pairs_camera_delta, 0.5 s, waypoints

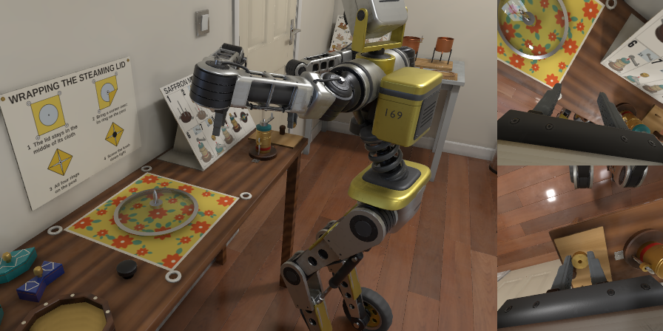R 166 -161 1492, -2 88 48, -47 42 -78, 27. L -87 -115 1148, -19 85 49, 13 -47 87, 66. Base. Camera 645, 1 -88 -48

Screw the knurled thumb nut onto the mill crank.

R: position x=-73 y=-52 z=-118 rotation rx=+0.4 ry=-28.4 rz=-15.5 grip=-27 | L: position x=+0 y=+0 z=+0 | base forward=+0 left=+0 turn_left=+0.0
